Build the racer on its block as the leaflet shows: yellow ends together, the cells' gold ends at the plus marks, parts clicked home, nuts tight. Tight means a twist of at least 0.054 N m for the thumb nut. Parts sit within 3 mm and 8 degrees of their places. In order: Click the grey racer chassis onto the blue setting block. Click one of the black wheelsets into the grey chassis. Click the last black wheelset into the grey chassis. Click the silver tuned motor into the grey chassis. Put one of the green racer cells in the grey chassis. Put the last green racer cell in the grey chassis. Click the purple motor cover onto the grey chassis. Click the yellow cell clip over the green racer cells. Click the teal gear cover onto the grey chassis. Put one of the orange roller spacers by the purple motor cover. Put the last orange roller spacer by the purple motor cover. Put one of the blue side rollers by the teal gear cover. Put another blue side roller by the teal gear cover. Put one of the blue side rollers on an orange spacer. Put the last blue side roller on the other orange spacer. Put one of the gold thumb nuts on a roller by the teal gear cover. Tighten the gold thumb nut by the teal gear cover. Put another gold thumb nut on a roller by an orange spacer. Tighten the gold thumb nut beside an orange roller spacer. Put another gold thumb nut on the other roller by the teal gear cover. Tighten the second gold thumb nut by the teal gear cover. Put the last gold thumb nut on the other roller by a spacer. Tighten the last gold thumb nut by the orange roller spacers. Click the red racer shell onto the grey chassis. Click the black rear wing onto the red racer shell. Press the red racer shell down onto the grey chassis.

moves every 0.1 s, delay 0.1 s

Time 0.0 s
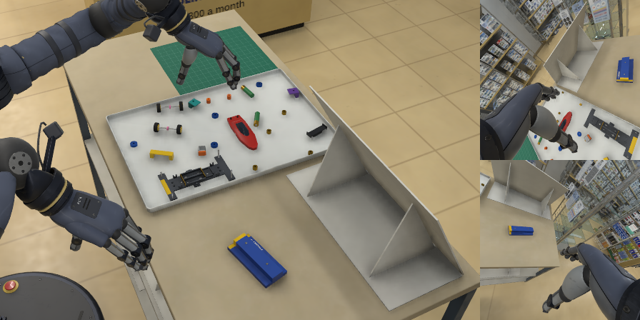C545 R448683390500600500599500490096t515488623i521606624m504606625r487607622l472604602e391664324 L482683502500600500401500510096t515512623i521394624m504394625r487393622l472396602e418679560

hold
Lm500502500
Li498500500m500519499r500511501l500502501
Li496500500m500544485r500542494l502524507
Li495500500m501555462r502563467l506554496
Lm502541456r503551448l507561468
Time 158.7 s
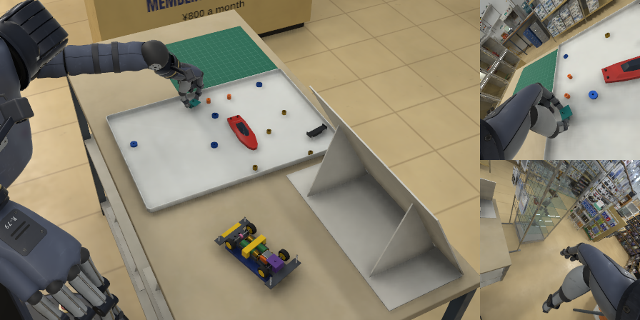C545 R453633337500600500590500457096t515488623i521606624m504606625r487607622l472604602e377615294 L467744563500600500436500423011t515472625i515436626m506457574r490460566l479461560e372689528

Lt500493498i501507498m500500498r500500497l500500498
Lt501489497i502511496m500500497l501500497
Li502510497m500500497r500500497
Lt501488497i501511497m500500497r500500497l501499497
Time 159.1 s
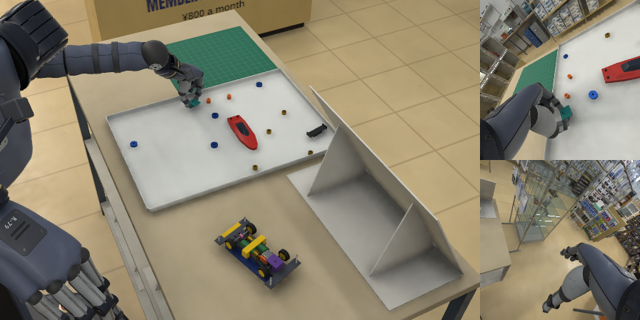C545 R453633337500600500590500457096t515488623i521606624m504606625r487607622l472604602e377615294 L467744563500600500436500423010t515472624i516437625m506457572r490460563l479461557e372689528

Li501510497m500500497r500500497
Lm500500497r500500497l500500498
Lm500500497r500500497l500500498
hold
L500498500m500500497r500499497l500499498
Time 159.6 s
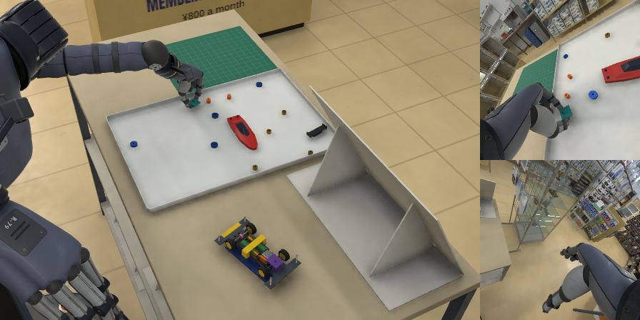C545 R453633337500600500590500457096t515488623i521606624m504606625r487607622l472604602e377615294 L467744563500600500436500423009t515471624i515437625m507456568r490460559l479460554e372689528

L500490500
L501482496m500500497l500499498
L505480481
L510482464500501500500m500499498r500499499l500499499
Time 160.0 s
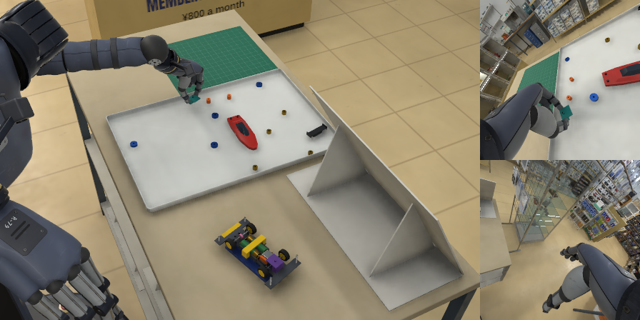C545 R453633337500600500590500457096t515488623i521606624m504606625r487607622l472604602e377615294 L468738560500600500436500423009t515471624i515437625m507456564r490459557l478459552e372688529

L513485453500502500500e508507498
L514488448500502500500e512509498
L515489447500502500500t502489497m500499499r499498499e517512497
L515490447500503501500
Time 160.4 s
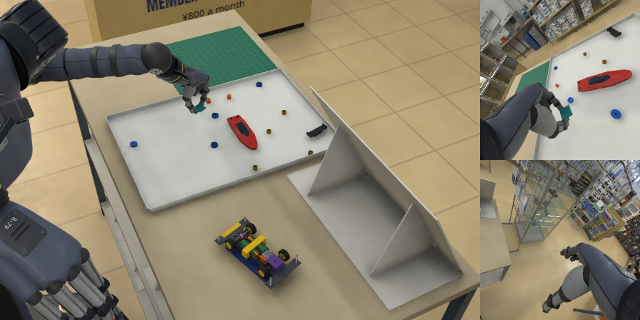C545 R453633337500600500590500457096t515488623i521606624m504606625r487607622l472604602e377615294 L474732538501600501434501425010t515471624i515437625m507455563r490458556l478458551e377692527

L514491447
L514492447499502500500
L515493446499502500500e532516493
L515494446e537516492
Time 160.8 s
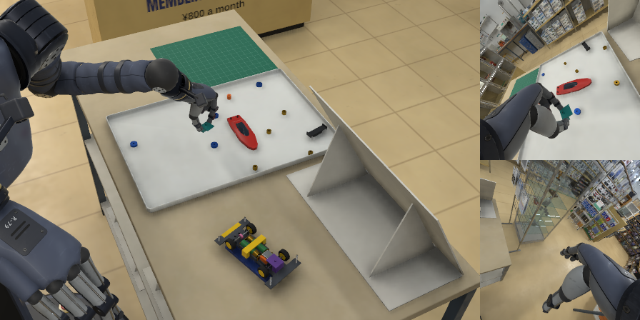C545 R453633337500600500590500457096t515488623i521606624m504606625r487607622l472604602e377615294 L479729518500600500432500427010t516471624i515437625m507455563r489457556l478458551e385697525

L515496446500502500500
L515497446
L515497446499502501500
L514498446499502501500
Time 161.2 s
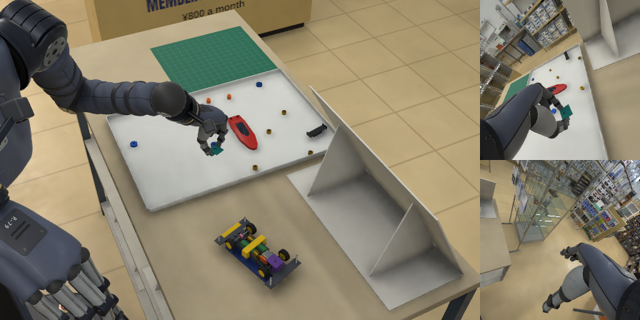C545 R453633337500600500590500457096t515488623i521606624m504606625r487607622l472604602e377614294 L486727491500600500430500428010t516471624i515437625m507455563r489457556l478458551e406707516

L514500446
L514501446500501500500e536513466
L515501446e534510464
L515501446499502500500e526510454
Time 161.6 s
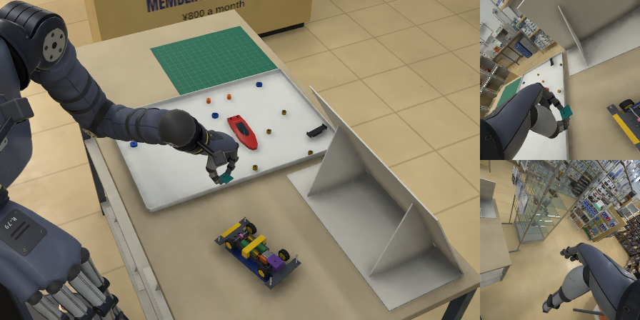C545 R453633337500600500590500457096t515488623i521606624m504606625r487607622l472604602e377615294 L493727468500600501429501429010t516471624i515437625m507455563r489457556l478458551e422713501

L514501447e517511447
L513502450t500489497e513508449
L510502460500501500500e511503462
L507501473
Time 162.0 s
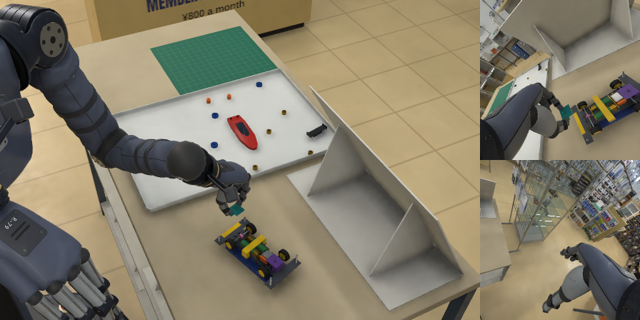C545 R453633336500600500590500457096t515488623i521606624m504606625r487607622l472604602e377615294 L498727447500600501428500431010t516471624i515437625m507455562r489457556l478458551e429716480

L504500487
L501500496
hold
hold
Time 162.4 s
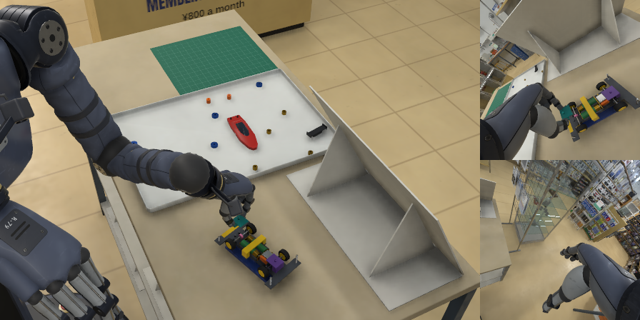C545 R453633337500600500591500457096t515488623i521606624m504606625r487607622l472604602e377615294 L499728443500600500428500431010t515471624i515437625m507455562r489457556l478458551e430715477

L500505501498500499500
L500510502497501498500
L499515502498501497500
L499517501498500497500
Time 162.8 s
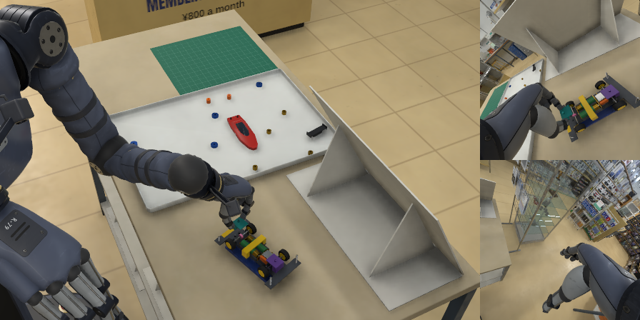C545 R453633337500600500590500457096t515488623i521606624m504606625r487607622l472604602e377615294 L499731444502600497427500432010t515471624i515437625m507455562r489457556l478458551e427716479

L499515500
L499511500
L500508500
L500507500
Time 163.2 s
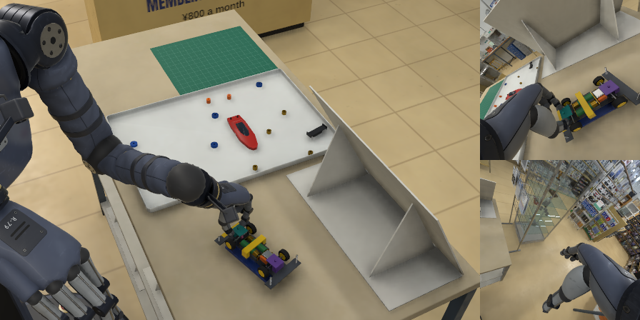C545 R453633337500600500590500457096t515488623i521606624m504606625r487607622l472604602e377615294 L499736444504600496427500431010t515471624i515437625m507455562r489457556l478458551e424717480

hold
hold
hold
hold
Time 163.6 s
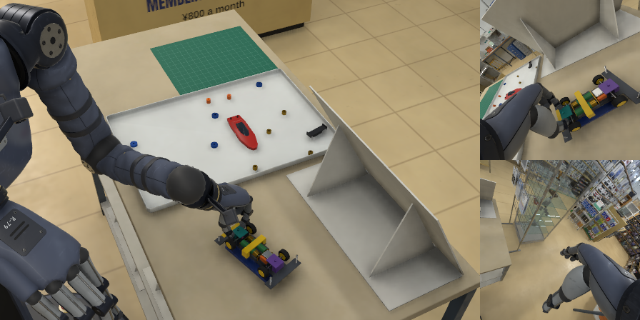C545 R453633337500600500590500457096t515488623i521606624m504606625r487607622l472604602e377615294 L499737444504600496427500431010t515471624i515437625m507455562r489457556l478458551e423717480

Lt500487496i502513496
L500500501t500490497i501510497
Lt500497499i500503499
L500500500t500501500i500499500
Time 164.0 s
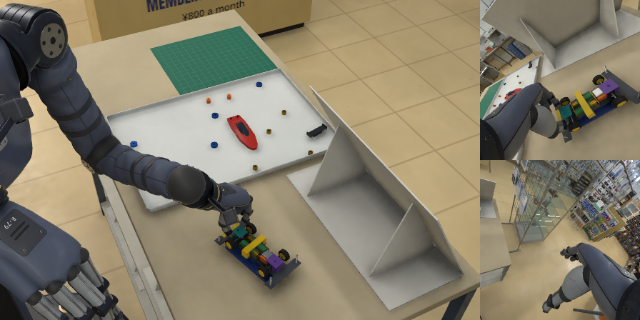C545 R453633337500600500590500457096t515488623i521606624m504606625r487607622l472604602e377615294 L499737444504600496427500431011t515471624i515437625m507455562r489457556l478458551e423717481

Lt500502500i500498500
Lt500502500i500497500
hold
L500499500t501502500i500499500
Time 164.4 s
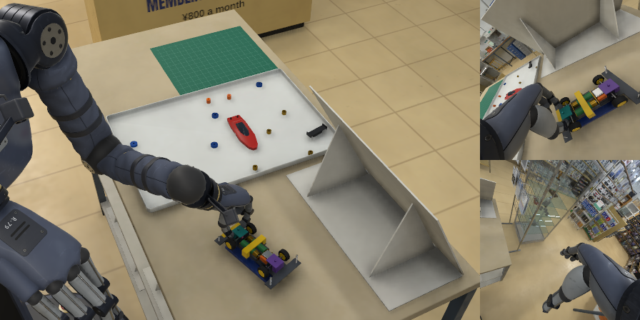C545 R453633337500600500590500457096t515488623i521606624m504606625r487607622l472604602e377615294 L499737444504600496427500431013t515473624i515434625m507455562r489457556l478458551e423717480

L500492500
L500486500501500501500t500498501i500503500m499502512r501503510l501503509
L500489500502500502500i500504500
L500495499503500503500t499496500i500504500l501502507
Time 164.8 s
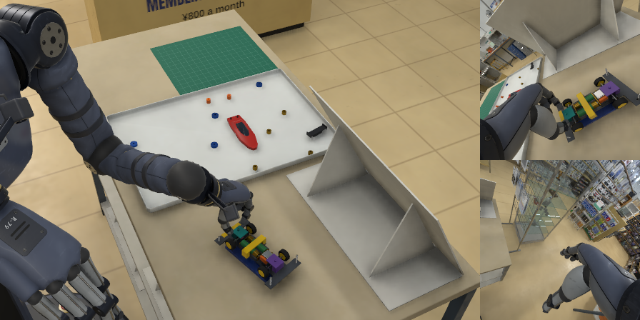C545 R453633337500600500590500457096t515488623i521606624m504606625r487607622l472604602e377615294 L499733444502600498427500431011t515472624i515435625m506457571r490460563l479461558e425717479

Lt500495500i500504500
L500501500501500501500t500495500i500504500
L500505500i500504500
L500508500t500496500i501505500
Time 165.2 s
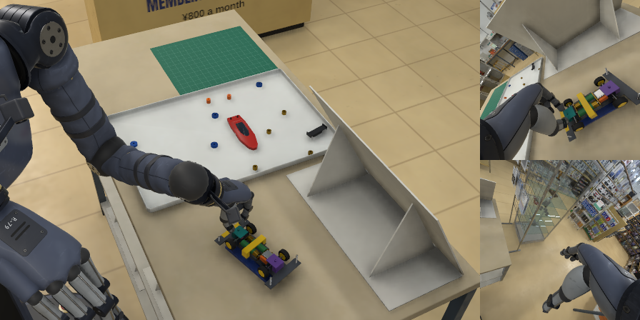C545 R453633337500600500590500457096t515488623i521606624m504606625r487607622l472604602e377615294 L499734444500600500427500431003t515467624i516440625m506457574r490460566l479461560e426716478

L499510500t500499500i500501500
L499509500t500494498i501506498m500500499r500500499l500500499
L499509500t501488496i502511496m501500497r500500497l500500497
Lt501486495i502514495l501500497
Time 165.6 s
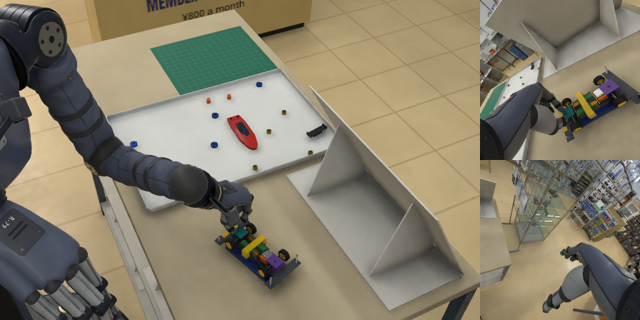C545 R452633337500600500590500457096t515488623i521606624m504606625r487607622l472604602e377615294 L499735444501600500427501431000t515464624i516442625m506456573r490460564l479461559e426717479

Lm500500497r500500497
Lm500500497r500500497l501499497
L499507500m500500497
L499499500m500500497r500500497l500500498
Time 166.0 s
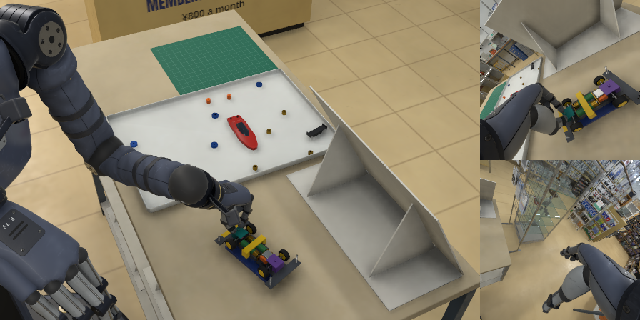C545 R453633337500600500590500457096t515488623i521606624m504606625r487607622l472604602e377615294 L499735444501600500427501431000t515464624i516442625m507456570r491460561l479460555e426717479

L499490503500502502500l500500498e506498504
L497483516500507501500t501493498i502508497m499500500r499500500l501500500e502497520
L494483530500513500500t500507502i499494501m500500502r499500503l500500502e494496537
L492490543500518500500t500513502i499487502r500501504l500500505
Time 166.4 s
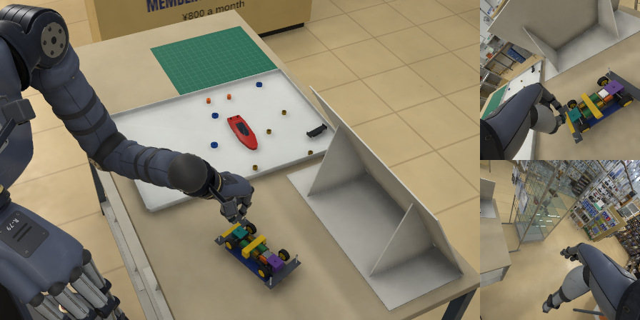C545 R453633336500600500590500457096t515488623i521606624m504606625r487607622l472604602e377615294 L498730450500600500421500439000t515460622i517446624m506456569r490460560l479461555e426716487

L491495551500522500500t500513502i498488502m500500502
L491497554500523500500m500500502r500500502l500500503
L491497552500523500500m500500502r500500502l500500502
L491498551500524500500m500500502
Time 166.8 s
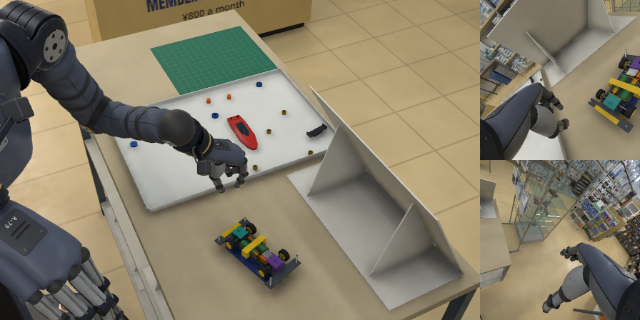C545 R453633337500600500591500458096t515488623i521606624m504606625r487607622l472604602e377615294 L494729473500600500405500469011t515472624i515435626m506456571r490461564l479461559e413708515

L491499552499524500500m500500502r500500502
L491500552499523500500m500500502r500499501
L491501552500523500500
L491502553500523500500
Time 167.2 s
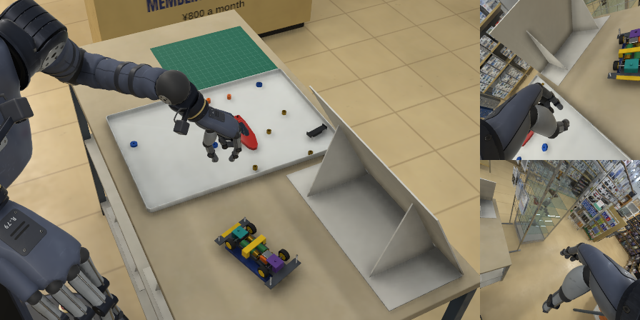C545 R453633337500600500591500457096t515488623i521606624m504606625r487607622l472604602e377615294 L490728495499600500400499504012t515473624i515434626m506456574r490460566l479461560e397689537

L491503552500523500500e473459524
L491504552500523500500e477478509
L492505553500523500500e483497498
L492506553500523500500e492509493
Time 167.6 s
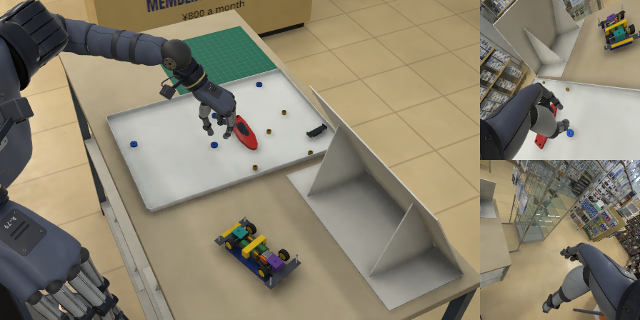C545 R453633337500600500590500457096t515488623i521606624m504606625r487607622l472604602e377615294 L486730518499600501407499537012t515473624i515434626m506456574r490460566l479461560e387678542

L491507552499523500500e501509495
L491507551499524500500e510500502
L491507551500524500500
L492507551501524500500
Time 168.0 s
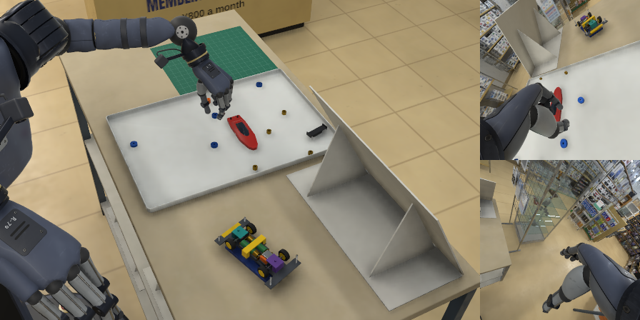C545 R453633337500600500590500457096t515488623i521606624m504606625r487607622l472604602e377614294 L483733541499600499426500567012t515473624i515434626m506456574r490460566l479461560e391679542

L492508551501523500500
L492507547500521500500
L493507541500519500500
L495505531501514500500
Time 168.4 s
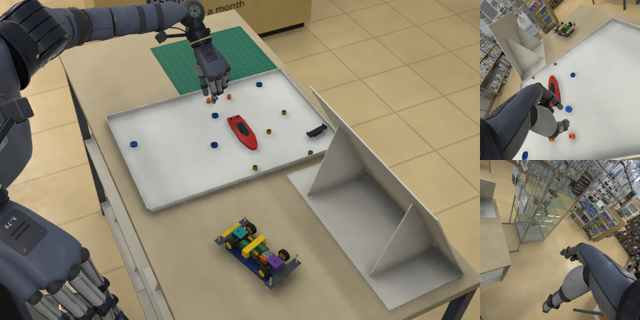C545 R453633337500600500590500457096t515488623i521606624m504606625r487607622l472604602e377614294 L479736561500600499450501587012t515473624i515434626m506456574r490460566l479461560e404675546

L496503521501510500500
L497501511
hold
hold
